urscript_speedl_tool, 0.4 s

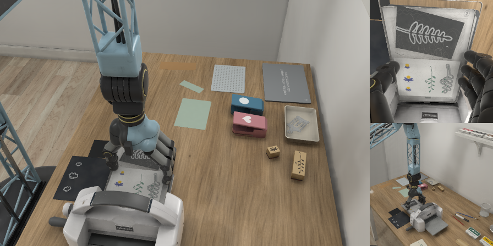R -124 714 566, 1 100 1, 99 -1 -12, 119, tips 0 -74 177, 30 68 179, 0 69 178, -30 69 178. Camera 1557, -1 70 71, 100 1 0

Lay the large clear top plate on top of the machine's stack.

speedl(in_tool([-0.001, -0.003, 0.004, 0.00, 0.00, 0.00]), a=5)
rq_move(81)
set_thumb([0.000, -0.017, -0.002])
set_index([0.000, 0.010, 0.000])
set_middle([0.000, 0.010, 0.000])
set_ring([0.000, 0.008, 0.000])
